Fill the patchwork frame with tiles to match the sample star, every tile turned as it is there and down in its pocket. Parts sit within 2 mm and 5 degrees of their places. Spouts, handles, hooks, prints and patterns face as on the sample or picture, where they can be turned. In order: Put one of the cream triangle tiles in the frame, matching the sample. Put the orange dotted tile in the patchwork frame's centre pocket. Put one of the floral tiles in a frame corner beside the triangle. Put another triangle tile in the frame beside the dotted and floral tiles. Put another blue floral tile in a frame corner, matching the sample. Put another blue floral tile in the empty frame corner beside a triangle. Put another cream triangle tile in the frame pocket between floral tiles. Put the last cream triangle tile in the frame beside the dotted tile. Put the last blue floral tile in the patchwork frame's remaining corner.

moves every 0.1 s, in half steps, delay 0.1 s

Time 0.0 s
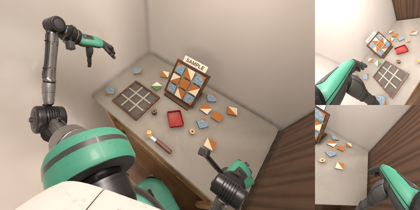C557 R560654274499600500586501551096t515488623i521606624m504606625r487607622l472604602e518664205 L432626393499600500414499450096t515512623i521394624m504394625r487393622l472396602e402622315

hold
L505504497
L512514491500502500500
L524530482500504500500
L538546472500506500500
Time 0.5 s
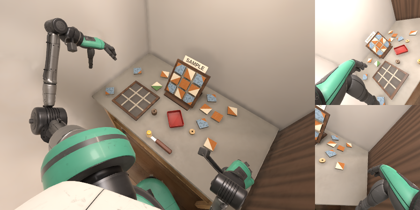C557 R560654274500600500586501551096t515488623i521606624m504606625r487607622l472604602e518664205 L435629391499600500413499451096t515512623i521394624m504394625r487393622l472396602e402624313

L550562463500508500500
L559572456500508498500
L563578453500508498500
L565580453500510498500
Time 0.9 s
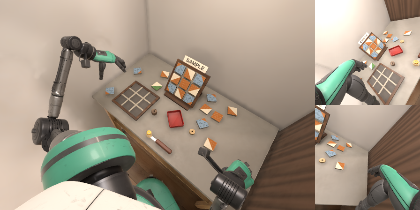C557 R560654274500600500586501551096t515488623i521606624m504606625r487607622l472604602e518664205 L446644382499600500410499456096t515512623i521394624m504394625r487393622l472396602e402633304

L565580455500510498500e501530456
L565578455500510498500
L563578453501508498500
L563576453501508498500
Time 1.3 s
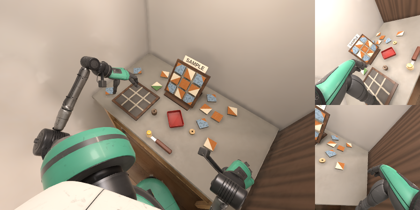C557 R560654274500600500586501551096t515488623i521606624m504606625r487607622l472604602e518664205 L460661373500600500408500462096t515512623i521394624m504394625r487393622l472396602e403639295

L558570459500508500500
L551560465500508500500
L538546472500506498500
L524530482
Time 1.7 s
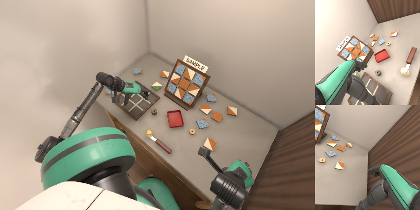C557 R560654274499600500586501551096t515488623i521606624m504606625r487607622l472604602e518664205 L470674365500600500406500467096t515512623i521394624m504394625r487393622l472396602e405643291

L512516491500502500500
L505506495
hold
hold
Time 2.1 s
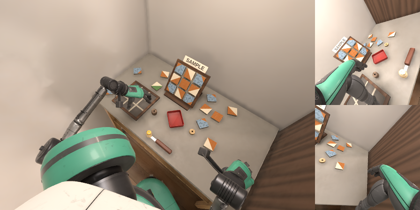C557 R560654274500600500586501551096t515488623i521606624m504606625r487607622l472604602e518664205 L472676364500600500405500468096t515512623i521394624m504394625r487393622l472396602e405644290

hold
Re510502498
Re525502492
hold
hold
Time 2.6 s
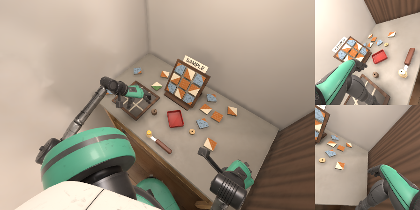C557 R560654274500600500586500551096t515488623i521606624m504606625r487607622l472604602e521664204 L472676364500600500405500468096t515512623i521394624m504394625r487393622l472396602e405644290

hold
hold
B500503500
B501512500
B503523499
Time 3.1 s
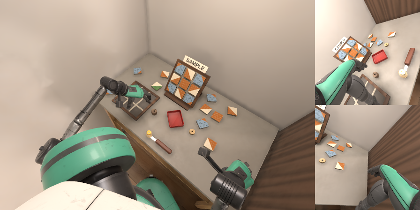C557 R560654275499600500586500551096t515488623i521606624m504606625r487607622l472604602e520664206 L471675365499600500405500468096t515512623i521394624m504394625r487393622l472396602e404644291

B504534498
B505541498
R496500509 B505545499
B505545499
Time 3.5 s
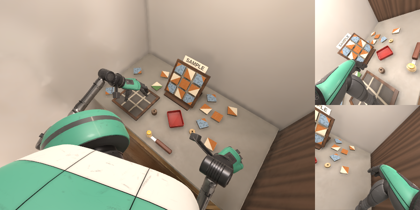C557 R553654291499600500586501550096t515488623i521606624m504606625r487607622l472604602e514664221 L465676381500600500405500468096t515512623i521394624m504394625r487393622l472396602e398644307

L501498498 B505542498
B504536498
B503527499
B501515500
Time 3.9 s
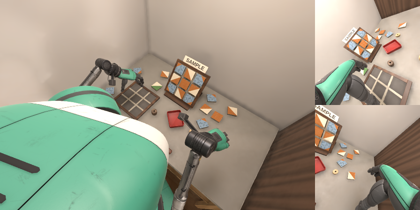C557 R547654305500600499587501550096t515488623i521606624m504606625r487607622l472604602e508664235 L459676395500600499405500469096t515512623i521394624m504394625r487393622l472396602e392644321

hold
L504494491502500500500
hold
hold
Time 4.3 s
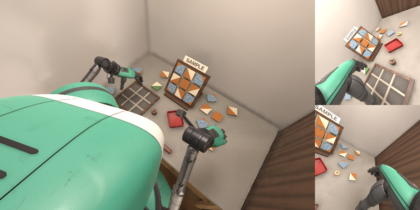C557 R547654305499600500587500550096t515488623i521606624m504606625r487607622l472604602e507664236 L459676395500600500405500469096t515512623i521394624m504394625r487393622l472396602e392644322

hold
hold
hold
hold
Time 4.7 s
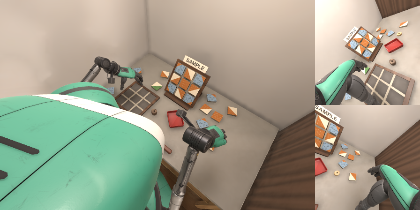C557 R546654306500600500587501550096t515488623i521606624m504606625r487607622l472604602e507664236 L459676396500600500405500469096t515512623i521394624m504394625r487393622l472396602e392644322

hold
R501502498e519502493 L501500498
R500510500e557508482 L500510500e506516499
R500520502e590512471 L500522502e510530498
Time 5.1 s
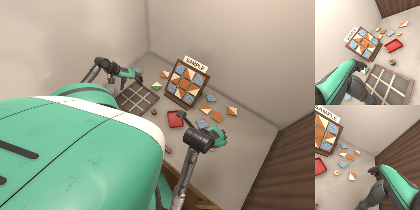C557 R546655305500600500587500550096t515488623i521606624m504606625r487607622l472604602e512664234 L459677396500600500405500469096t515512623i521394624m504394625r487393622l472396602e392645322

R502528500e583518477 L500528502e510538498
R503530497e545524491 L502528500e508538498
R501526498e515528500 L500524500e506534499
R498516500e503520505 L498516500e506526499
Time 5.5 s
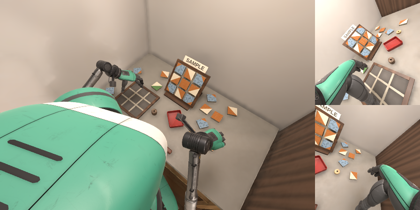C557 R547661305499600500587501550096t515488623i521606624m504606625r487607622l472604602e523669230 L459683396500600500405500469096t515512623i521394624m504394625r487393622l472396602e394653321

R498504500e501508504 Le506514499
hold
hold
hold
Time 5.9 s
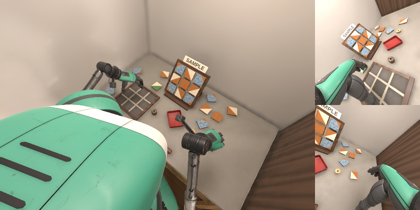C557 R546661305499600500587500550096t515488623i521606624m504606625r487607622l472604602e523670231 L459684396500600500405500469096t515512623i521394624m504394625r487393622l472396602e395655321

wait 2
Lr500502500
Li501500500m501500500r500520501l501508504
Li502500500r501551487l503537506
Li502500500m502500500r502561457l507561486
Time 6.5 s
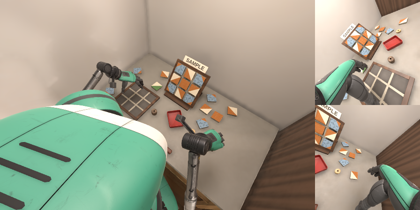C557 R546662305499600500587500550096t515488623i521606624m504606625r487607622l472604602e523670231 L459684396500600500405500469096t515512623i522395624m505394625r488408622l473402605e395655321

Lr502539448l506551460
Lr502513465l504524456
Lr501501488l501504476
Ll500500492
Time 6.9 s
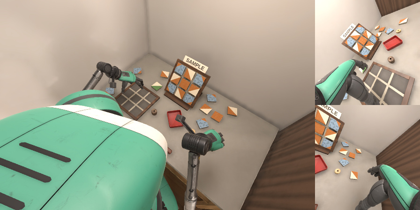C557 R546662305499600500587500550096t515488623i521606624m504606625r487607622l472604602e523670231 L459684396500600500405500469096t515512623i523394624m506394625r490460570l479462566e395655321

L502500500t500498501i500506501m500503500r500499496l500499495
L513500495500498500500t500492501i500511501m500508500
L529498491500496500500t500489501i500512500m500512500
L553498483500492500500t500493501i501505500m500511500
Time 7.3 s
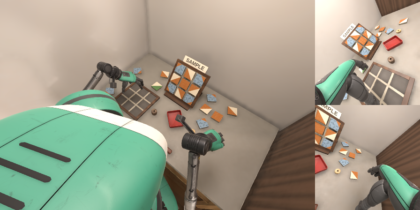C557 R546662305499600500587500550096t515488623i521606624m504606625r487607622l472604602e523670231 L461684395500600500405500468090t515507624i523404625m506400625r490459566l479461560e395655321

L574498475500490500500t500495500i501503500m500505500
L594496470500488500500t500496500i500503500
L604496470500486500500t500483501i499510501m500506500r500500498l500500498
L610496469500486498500t500499500i500501500m500501500r500501500l501500500
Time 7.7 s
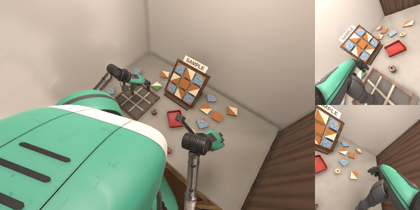C557 R546662305499600500587500550096t515488623i521606624m504606625r487607622l472604602e523670231 L477684390499600500408500461075t515498625i524410625m506407625r490459566l479461560e400658326

L610496470500486498500t500502500i500497500r500500501l500500501
L609496475500486498500t500506499l500500501
L610498477500486500500
L610498479500486498500e582524541
